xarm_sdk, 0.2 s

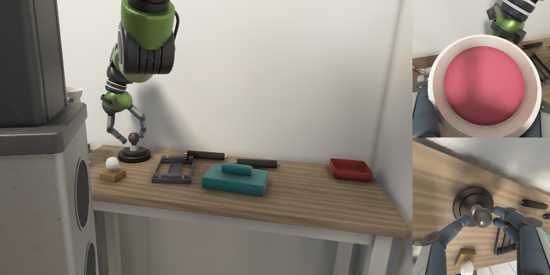R 594 -145 73, -1 -34 -94, -2 -94 34, 40, tips 0 -29 146, 12 29 146, -12 28 147. L 526 28 173, 55 -48 -69, -65 -76 1, 81, tips 0 50 145, 12 -46 147, -12 -50 146. Base. Camera -416 -183 369, 94 -19 -29, -19 -98 2
right.set_servo_cartesian([593.7, -145.2, 72.6, 160.0, 0.2, -1.2])
right.set_gripper_position(269)
right.move_thumb(0.0, -28.8, 145.6)
right.move_index(11.5, 28.6, 146.2)
right.move_middle(-11.5, 28.0, 146.7)
left.set_servo_cartesian([526.3, 27.6, 173.5, 179.5, -46.5, -40.4])
left.set_gripper_position(546)
left.move_thumb(0.0, 50.2, 145.3)
left.move_index(11.5, -46.3, 146.8)
left.move_middle(-11.5, -49.7, 146.5)
base.move(0.0, 0.0, 0.0)

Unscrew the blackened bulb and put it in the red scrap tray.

right.set_servo_cartesian([593.6, -145.3, 72.6, 160.0, 0.2, -1.1])
right.set_gripper_position(207)
right.move_thumb(0.0, -23.8, 145.6)
right.move_index(11.5, 24.6, 146.2)
right.move_middle(-11.5, 23.0, 146.7)
left.set_servo_cartesian([526.0, 27.7, 174.5, 179.5, -46.4, -40.4])
left.set_gripper_position(448)
left.move_thumb(0.0, 26.0, 143.4)
left.move_index(11.5, -29.3, 145.0)
left.move_middle(-11.5, -28.9, 145.5)
base.move(-0.1, 0.0, 0.0)
